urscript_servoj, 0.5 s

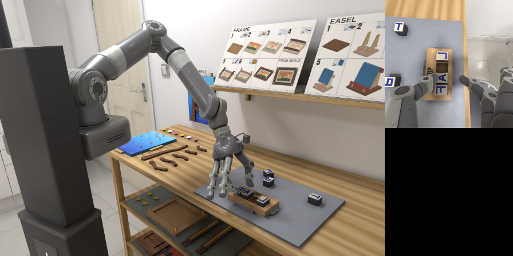R joints -4 65 -56 125 78 23 84, 291 -422 84, -20 -45 -87, -94 34 4, 48, tips 0 -36 176, 30 117 163, 0 35 178, -30 118 163. Torso joints 871. Camera -496 -721 555, 82 50 -30, 50 -86 -6
servoj([-0.0722, 1.1315, -0.9810, 2.1903, 1.3562, 0.3969, 1.4583])
rq_move(175)
set_thumb([0.000, -0.036, 0.176])
set_index([0.030, 0.117, 0.163])
set_middle([0.000, 0.035, 0.178])
set_ring([-0.030, 0.118, 0.163])
set_torso([0.871])

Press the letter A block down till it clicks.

servoj([-0.0259, 1.1242, -0.9176, 2.2291, 1.5755, 0.3348, 1.2626])
rq_move(174)
set_thumb([0.000, -0.036, 0.175])
set_index([0.030, 0.125, 0.157])
set_middle([0.000, 0.035, 0.177])
set_ring([-0.030, 0.124, 0.157])
